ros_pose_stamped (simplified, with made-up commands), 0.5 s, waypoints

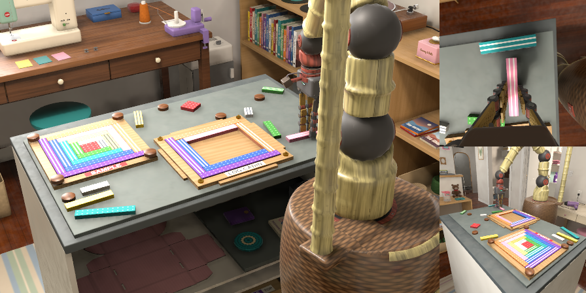R 398 -238 39, 0 0 -100, -95 30 0, 24. Base. Camera -697 990 920, 68 -54 -50, -64 -77 -3
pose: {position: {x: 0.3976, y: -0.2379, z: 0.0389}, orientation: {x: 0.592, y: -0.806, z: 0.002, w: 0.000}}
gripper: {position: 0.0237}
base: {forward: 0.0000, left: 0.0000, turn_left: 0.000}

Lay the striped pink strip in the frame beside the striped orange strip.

pose: {position: {x: 0.4037, y: -0.2268, z: 0.0768}, orientation: {x: 0.638, y: -0.770, z: -0.005, w: 0.005}}
gripper: {position: 0.0179}
base: {forward: -0.0002, left: 0.0001, turn_left: 0.000}
